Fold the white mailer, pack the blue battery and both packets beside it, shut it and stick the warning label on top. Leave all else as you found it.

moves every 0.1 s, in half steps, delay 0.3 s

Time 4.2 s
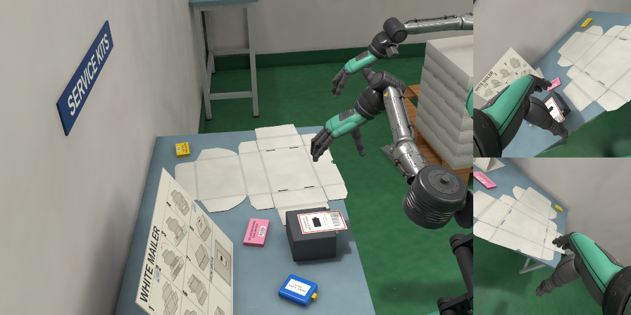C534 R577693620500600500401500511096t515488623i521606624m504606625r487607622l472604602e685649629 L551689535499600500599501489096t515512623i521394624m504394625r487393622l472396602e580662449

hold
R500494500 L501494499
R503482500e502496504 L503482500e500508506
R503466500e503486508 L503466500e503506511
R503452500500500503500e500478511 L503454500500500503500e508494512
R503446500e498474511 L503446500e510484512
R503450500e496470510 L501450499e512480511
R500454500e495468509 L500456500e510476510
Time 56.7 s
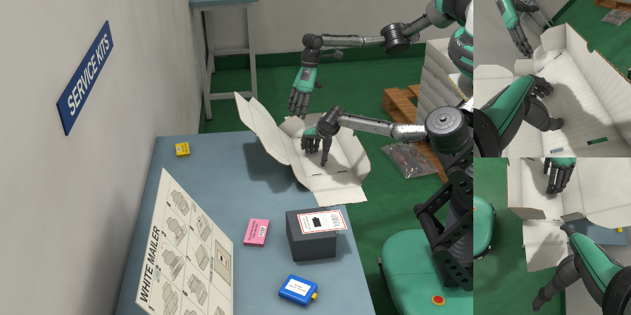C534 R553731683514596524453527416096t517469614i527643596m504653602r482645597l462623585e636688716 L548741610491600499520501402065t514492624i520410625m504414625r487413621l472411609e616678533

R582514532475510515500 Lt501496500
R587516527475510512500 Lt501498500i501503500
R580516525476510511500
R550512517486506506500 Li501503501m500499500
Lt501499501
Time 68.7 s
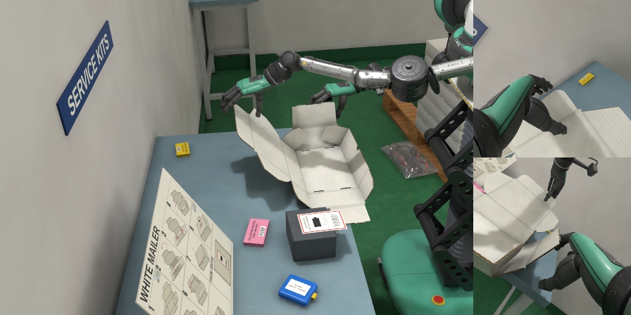C534 R557726646450586489416449482080t515499624i523595626m506594625r490540566l478539559e676711694 L487697609469595500595531500090t515506624i521401626m504400625r487401622l472401605e600657567

hold
hold
hold
L517506505500484500500t500496500i500502500m500503500r500503500l500503501
L532508510500472500500t500494500i500504500m500506500r500505500l500504502
L532496516501478499500t500494500i500504500r500505500l500505502
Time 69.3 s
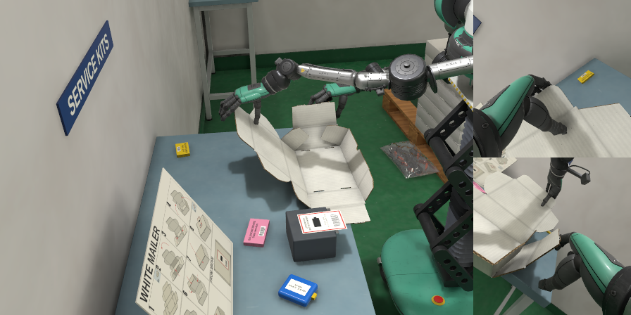C534 R557726646450586489416449482080t515499624i523595626m506594625r490540566l478539559e676711694 L486700609469595500595531500090t515506624i521401626m504400625r487401622l472401605e600657569

L523482519t500494500i500504500m500505500r500505500l500499500
L521476522500498497500t500498500i500504500m500505500r500505500
L519476521498500496500i500504500m500505500r500505500
L519476521501500496500i500504500m500505500r500505500l500498499
L521476522501500496500t500501500i500504500m500505500r500505500
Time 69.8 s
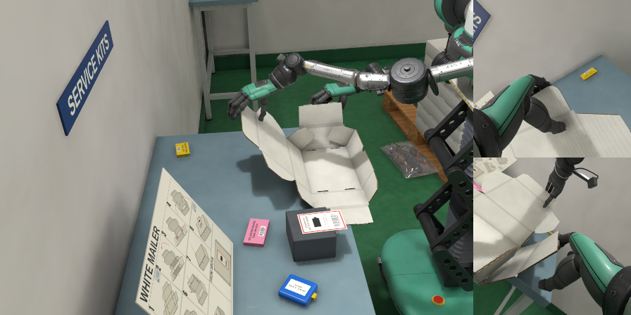C534 R557726646450586489416449482080t515499624i523595626m506594625r490540566l478539559e676711694 L492699612470595496594530514079t515500624i521406626m504406625r487406621l472406607e601659568

L522476520i500504500m500505500r500505500l500498499
L522478520500500497500i500504500m500505500r500505500l500497499
L521480519500500497500i500504500m500505500r500505500l500497499
L521480522501500496500i500504500m500505500r500505500l500498499e497488503
L523480522501500496500i500504500m500505500r500505500e497488500
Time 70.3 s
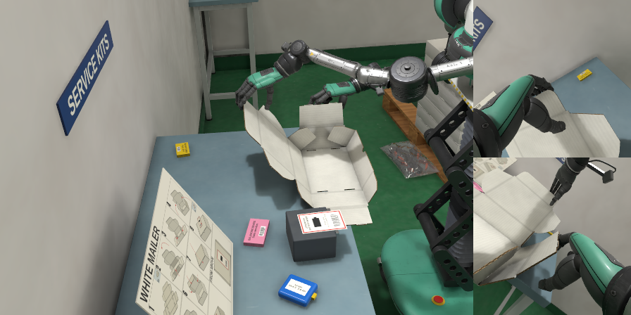C534 R557726646450586489416449482080t515499624i523595626m506594625r490540566l478539559e676711694 L498692618473596496595527514071t515499624i521413626m504415625r487415621l473402606e600658567

L522482520i500504500m500505500r500505500
L522484520500500497500i500505500m500505500r500505500l500499499
L523482522501500496500i500505500m500505500r500505500
L523484522i500505500m500505500r500505500l500497499
L525486520500500497500i500505500m500505500r500505500l499496498
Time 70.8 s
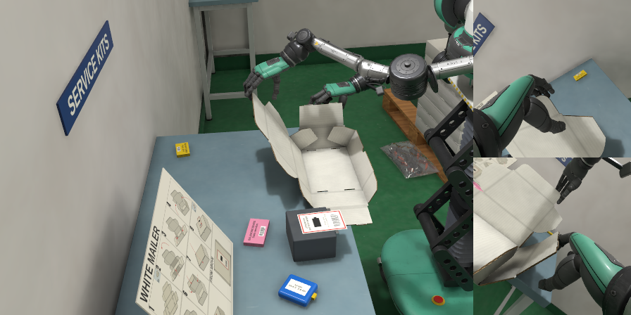C534 R557726646450586489416449482080t515499624i523595626m506594625r490540566l478539559e676710694 L504688623475597497596525514065t515499624i521418626m504422625r487421621l472400604e600656567

L525486520498500496500i500505500m500505500r500505500
L525486520i500506500m500505500r500505500
L525488517501500496500i500506500m500505500r500505500
L526490510501500496500i500506500m500505500r500505500
L527490506i501506500m500505500r500505500
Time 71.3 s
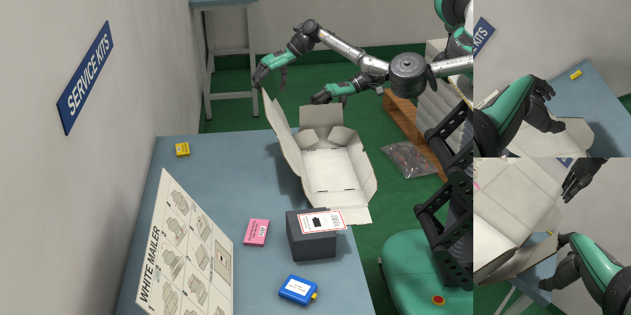C534 R557726646450586489416449482080t515499624i523595626m506594625r490540566l478539559e676710694 L511684629479598497597522515056t515499624i521427626m504430625r487429622l472396602e600655569

L527492503500500497500i501506500m500505500r500505500
L528492505501500496500i500506500m500505500r500505500
L528492505501500496500i500506500m500505500r500505500
L528494505i500506500m500505500r500505500
L527496503498500496500i500506500m500505500r500505500
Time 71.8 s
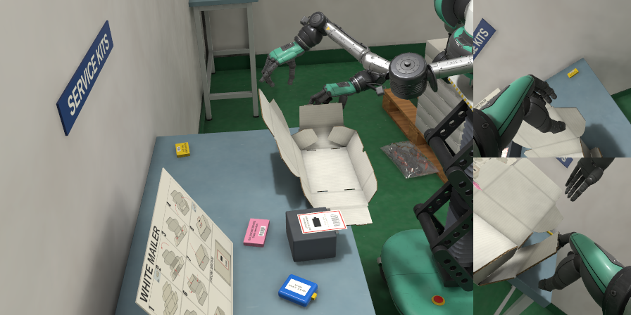C534 R557726646450586489416449482080t515499624i523595626m506594625r490540566l478539559e676710694 L517681632481598497597519515048t515499624i521435626m504437625r487437622l472396602e600656568

L527496503i500506500m500505500r500505500e500496492
L528496505501500496500i500507499m500505500r500505500
L528498505501500496500t500497500i500504499m499500500r500505500
L527500503t501478500i499509496m500504498l500501500
L517498502500500497500t500496500i500502500m500502500l500501501
